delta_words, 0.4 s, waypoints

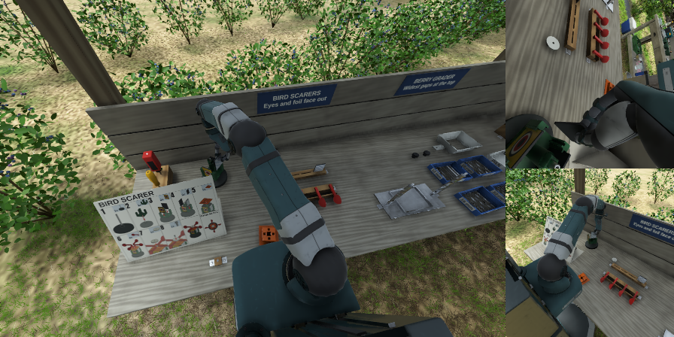R -153 664 561, -33 93 -16, 85 22 -48, 0, tips 14 32 126, 21 45 120, 7 46 118. Base. Camera 852, 0 80 60, 100 0 0

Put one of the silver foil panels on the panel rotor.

R left 12 down 2 away 4 tipaway 0t499512497i499496497m499496498 B500500500
